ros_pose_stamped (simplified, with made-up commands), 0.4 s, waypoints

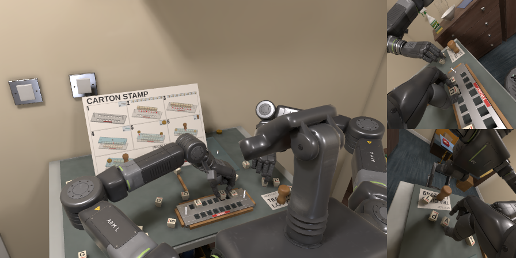R 443 -229 50, -4 2 -100, -87 49 5, 18, tips 15 24 124, 15 70 126, 6 43 74, -10 40 66, -21 39 59. L 421 -51 48, 1 -4 -100, -1 100 -4, 6, tips 16 -32 124, 16 -61 125, 7 -45 62, -11 -42 56, -22 -42 50. Base. Camera -206 332 723, 78 -34 -52, -38 -92 4
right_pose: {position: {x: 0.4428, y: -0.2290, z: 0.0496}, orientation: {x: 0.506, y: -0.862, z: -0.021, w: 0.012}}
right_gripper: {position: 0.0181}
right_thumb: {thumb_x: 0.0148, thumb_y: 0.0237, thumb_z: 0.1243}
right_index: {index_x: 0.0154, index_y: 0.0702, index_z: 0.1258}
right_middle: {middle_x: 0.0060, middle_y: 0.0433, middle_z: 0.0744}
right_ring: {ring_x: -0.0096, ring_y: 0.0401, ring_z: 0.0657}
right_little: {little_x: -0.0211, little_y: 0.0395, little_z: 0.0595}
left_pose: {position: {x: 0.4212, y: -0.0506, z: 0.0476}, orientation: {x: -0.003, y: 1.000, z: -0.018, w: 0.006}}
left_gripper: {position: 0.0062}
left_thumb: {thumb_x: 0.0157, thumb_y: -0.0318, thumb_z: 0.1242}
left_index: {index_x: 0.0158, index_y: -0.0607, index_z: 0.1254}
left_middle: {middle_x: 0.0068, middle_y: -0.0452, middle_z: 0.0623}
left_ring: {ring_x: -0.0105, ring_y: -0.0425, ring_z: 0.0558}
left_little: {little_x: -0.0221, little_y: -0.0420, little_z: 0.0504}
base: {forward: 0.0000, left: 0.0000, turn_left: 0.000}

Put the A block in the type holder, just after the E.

right_pose: {position: {x: 0.4420, y: -0.2295, z: 0.0390}, orientation: {x: 0.506, y: -0.862, z: -0.021, w: 0.012}}
right_thumb: {thumb_x: 0.0150, thumb_y: 0.0236, thumb_z: 0.1243}
right_index: {index_x: 0.0153, index_y: 0.0704, index_z: 0.1258}
right_middle: {middle_x: 0.0058, middle_y: 0.0435, middle_z: 0.0739}
right_ring: {ring_x: -0.0098, ring_y: 0.0394, ring_z: 0.0659}
right_little: {little_x: -0.0209, little_y: 0.0395, little_z: 0.0594}
left_pose: {position: {x: 0.4208, y: -0.0506, z: 0.0461}, orientation: {x: -0.003, y: 1.000, z: -0.018, w: 0.006}}
left_gripper: {position: 0.0000}
left_thumb: {thumb_x: 0.0167, thumb_y: -0.0436, thumb_z: 0.1205}
left_index: {index_x: 0.0174, index_y: -0.0492, index_z: 0.1217}
left_middle: {middle_x: 0.0068, middle_y: -0.0452, middle_z: 0.0622}
left_ring: {ring_x: -0.0107, ring_y: -0.0427, ring_z: 0.0556}
left_little: {little_x: -0.0217, little_y: -0.0420, little_z: 0.0503}
base: {forward: 0.0001, left: 0.0000, turn_left: 0.000}
